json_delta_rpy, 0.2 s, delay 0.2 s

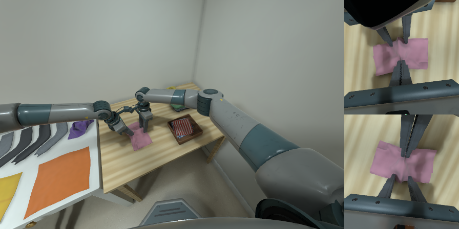R 616 133 30, -12 18 -98, 84 54 0, 42. L 571 203 48, 15 -23 -96, -85 -52 0, 2. Base. Camera 136 -7 660, 68 -8 -73, -11 -99 0

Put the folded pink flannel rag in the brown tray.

{"right": {"position": {"x": 0.1, "y": 0.0, "z": 0.0}, "rotation": {"roll": 0.0, "pitch": 0.4, "yaw": 0.0}, "grip": 0.24}}
